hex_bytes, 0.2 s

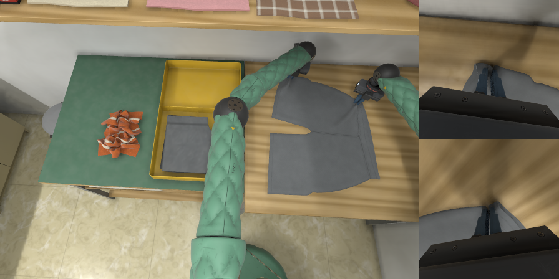R 714 1031 605, 1 100 -1, 86 -1 -50, 5. L 407 1030 753, 3 99 14, 98 0 -22, 9. Base. Camera 1046, -1 93 37, 100 1 0

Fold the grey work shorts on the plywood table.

800800800800800800EFF800800800800800800F03800800800
